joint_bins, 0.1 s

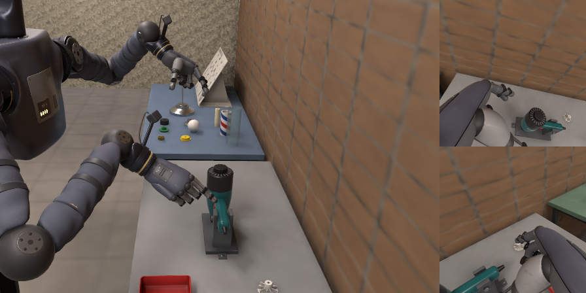R joints 41 37 -62 130 4 -87 124, 511 -72 220, 44 55 -71, 78 -62 0, 72, tips 15 -12 123, 15 106 124, 6 44 74, -10 40 66, -22 39 60. L joints 14 67 13 138 74 -80 95, 442 258 382, 24 -71 -66, -85 -48 21, 94, tips 15 8 124, 23 -101 126, 6 -102 126, -10 -40 66, -21 -39 60. Torso joints 739. Camera 612 -1001 735, -5 92 -39, 100 8 5

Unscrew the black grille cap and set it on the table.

128 128 128 128 128 128 128 190 128 128 128 128 128 128 128 128 128 128 128 128 128 128 128 152 120 99 124 118 119 121 251 128 128 128 128 128 128 128 128 128 128 128 128 128 128 128 128
